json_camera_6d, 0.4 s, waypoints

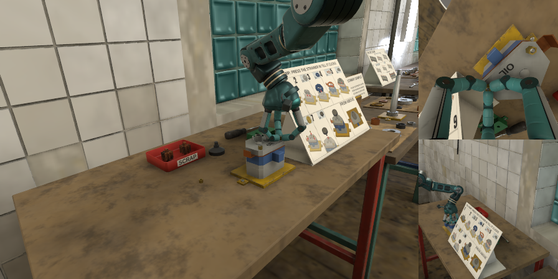R 197 3 709, 8 94 34, -81 -14 57, 7, tips 0 -13 135, 10 6 135, -10 6 135. Base. Camera 346, -8 -94 -34
{"arm": {"position": [0.197, 0.003, 0.709], "rotation": [-0.582, 0.319, -0.748, -0.809, -0.137, 0.571], "gripper": 0.007, "thumb": [0.000, -0.013, 0.135], "index": [0.010, 0.006, 0.135], "middle": [-0.010, 0.006, 0.135]}, "base": [0.000, 0.000, 0.000]}

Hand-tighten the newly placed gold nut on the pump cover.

{"arm": {"position": [0.197, 0.002, 0.709], "rotation": [0.159, 0.322, -0.933, -0.985, 0.119, -0.126], "gripper": 0.013, "thumb": [0.000, -0.015, 0.135], "index": [0.013, 0.007, 0.134], "middle": [-0.012, 0.007, 0.135]}, "base": [0.000, 0.000, 0.000]}
